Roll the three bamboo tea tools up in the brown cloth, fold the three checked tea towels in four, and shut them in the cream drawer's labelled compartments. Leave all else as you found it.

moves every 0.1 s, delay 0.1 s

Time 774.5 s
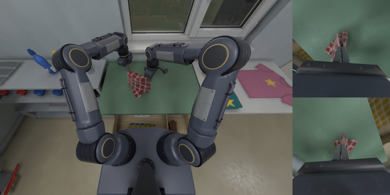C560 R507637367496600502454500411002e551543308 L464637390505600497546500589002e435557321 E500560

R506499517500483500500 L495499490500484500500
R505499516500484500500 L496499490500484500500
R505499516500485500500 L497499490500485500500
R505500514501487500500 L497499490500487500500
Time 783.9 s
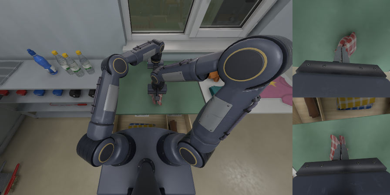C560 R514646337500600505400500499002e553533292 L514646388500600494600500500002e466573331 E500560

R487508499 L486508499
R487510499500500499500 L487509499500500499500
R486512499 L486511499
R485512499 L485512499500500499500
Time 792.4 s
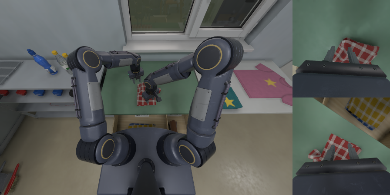C560 R508662338500600500421500439040e548543309 L480662381500600500591500542040e441563326 E500560

R526499500500486500500 L507499492500489500500
R527500501500485500500 L510500490500487500500
R528500502500484500500 L511501486500486500500
R529501502500483500500 L514501483500484500500
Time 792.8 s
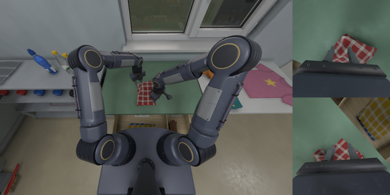C560 R519662339499600500437499422040e557542308 L484662378500600500582500558040e444560325 E500560

R531501502501481499500 L516502481500483500500
R532501503500481499500 L517502479500482500500
R531501503500481500500 L518502479500481500500
R531502504500481500500 L519503477500481500500
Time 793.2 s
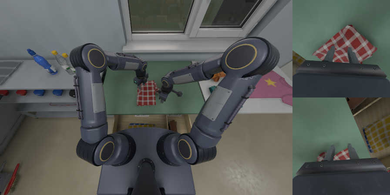C560 R533662341500600500461500408040e567543306 L491663370500600500564500577040e449557323 E500560

R529502503500482500500 L519504477500482500500
R527502503500484500500 L518504478500482500500
R524502503500485500500 L517504479500484500500
R520501503500487500500 L516504481500486500500
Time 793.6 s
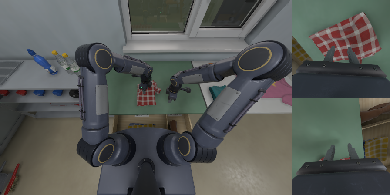C560 R545663342500600499486499401040e576544304 L499665360500600500540500592040e457554320 E500560

R516500502501490500500 L514504484500487500500
R511500501501493499500 L512504487500489500500
R506500500500496499500 L511504489500492500500
R502500500500498500500 L510505490500492499500
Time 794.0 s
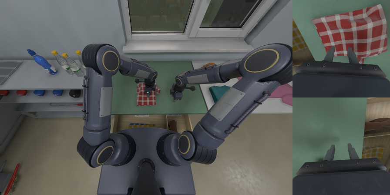C560 R552664344500600500500500400040e581545302 L505667354499600500523500597040e463553317 E500560

L510506490500492499500
L510506491500493500500
L509507491500494500500
L509506491500494500500
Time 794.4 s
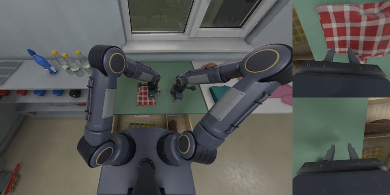C560 R552664344500600500501500400040e581545302 L510670350500600500512500599040e468553316 E500560

L508506492500494500500
L508506493500495500500
L506506494500496500500
L506505494500496500500
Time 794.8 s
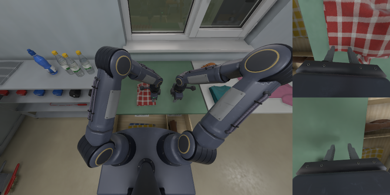C560 R552664344500600500501500400040e581545302 L513673347500600500504500600040e473554316 E500560

L505504495500497500500
L503502496500498500500
L501501498
L500500498500499499500
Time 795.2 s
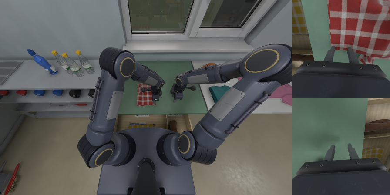C560 R552664344500600500501500400040e581545302 L515674346499600500500500600040e476555315 E500560

hold
hold
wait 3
R498499500
hold
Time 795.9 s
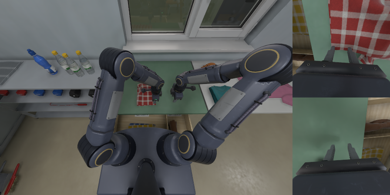C560 R552664344500600500501500400040e581545302 L516674346500600499499501600040e476555315 E500560

hold
hold
L498501500
L498502500
L498504499
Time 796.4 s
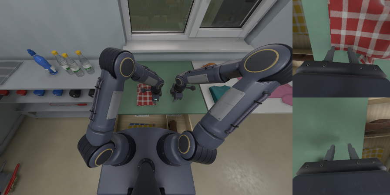C560 R552664344500600500501500400040e581546302 L515675346500600499499501600040e476555316 E500560

L499505499
L499506500
L499505500
L498504500
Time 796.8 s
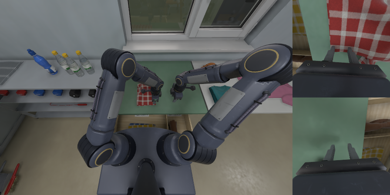C560 R552664344500600500501500400040e581546302 L515677346500600499499501600040e476557317 E500560

L498504499
hold
L499502499
hold
L499502500500500500492
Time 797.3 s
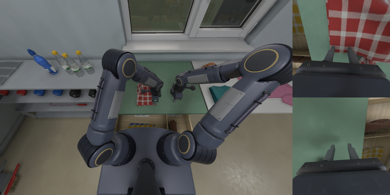C560 R552664344500600500501500400040e581546303 L515678346500600500499500600040e477557317 E500560

L499502501
L499502502
L499502502
L498502501500500500492
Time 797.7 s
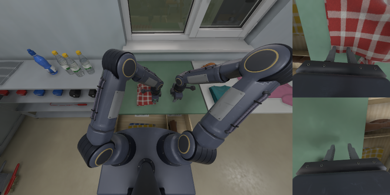C560 R552664344500600500501500400040e581546303 L515678347500600500499500600032e477558317 E500560

L498502502
L499502502500500500493
L499502502
L499502501500500500496
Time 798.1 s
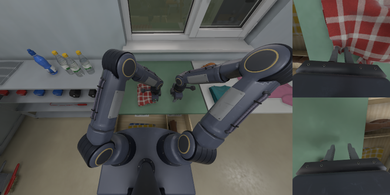C560 R552664344500600500501500400040e581546303 L515678348500600500499500600018e476558318 E500560

L499502502
L499502502500500500495
L499502502
L499502501500500500497
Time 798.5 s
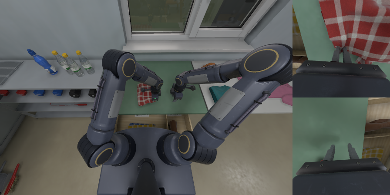C560 R552664344500600500501500400040e581546303 L515678349500600500499500600010e476559318 E500560

L500502502
L500502502500500500497
L499502502
hold
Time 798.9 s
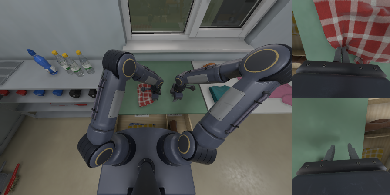C560 R552664344500600500501500400040e581546303 L515678350500600500499500600002e476559319 E500560

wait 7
L499501499
L498498499
L497494500500500499500
L497490499
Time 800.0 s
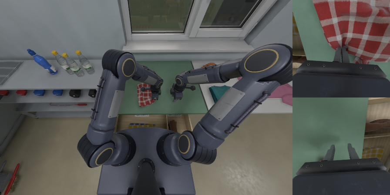C560 R552664344500600500501500400040e581546302 L515678350500600500499500600002e476559319 E500560

L497488499500500498500
L496487499
L495486499500500498500
L493486499500500497500
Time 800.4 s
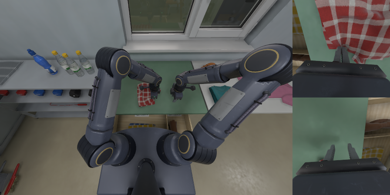C560 R552664344500600500501500400040e581546302 L513673350502600500499500600002e472556317 E500560

L490486499500500496500
L487484500500500495500
L485483500500500494500
L484484499500500494500
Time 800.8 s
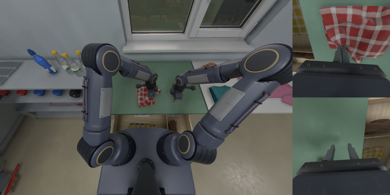C560 R552664344500600500501500400040e581546302 L509666351509600500499500600002e464551316 E500560

L484485499500500495500
L487488499500500496500
R500499499 L491492499500500497500
L495496499500500498500
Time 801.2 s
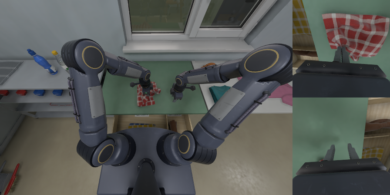C560 R552664344500600500501500400040e581546302 L503661350516599500499500600002e453547313 E500560

L498498499
hold
hold
L495497499500500499500
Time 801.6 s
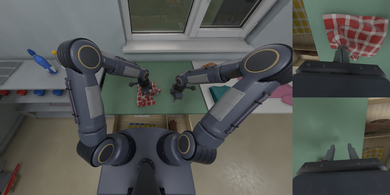C560 R552664344500600500501500400040e581545302 L502660350517599500499500600002e451547313 E500560

L489493499500500497500
L483489499500500496500
L480487499500500495500
L477485498500500494500
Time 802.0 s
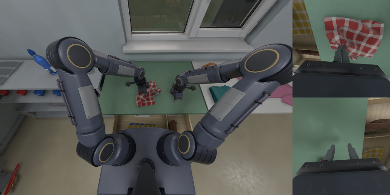C560 R552664344500600500501500400040e581545302 L497657350521598500500500600002e446545311 E500560

L474486498500500494500
L474487498500500494500
L475490499500500494500
L475494499500500494500
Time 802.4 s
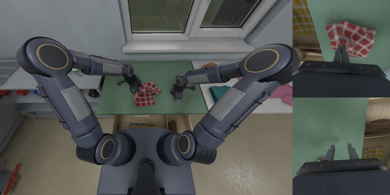C560 R552664344500600500501500400040e581545302 L487651350530595500500500600002e433543306 E500560

L476498498500500494500
L477500498500500494500
L476502498500499494500
L475505498500500494500
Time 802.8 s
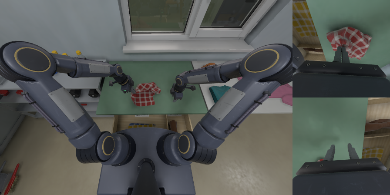C560 R552664344500600500501500400040e581545302 L476651349539592500500500600002e422544302 E500560

L476506498500500494500
L476507498500500494500
L477508498500500493500
L477509498500500494500
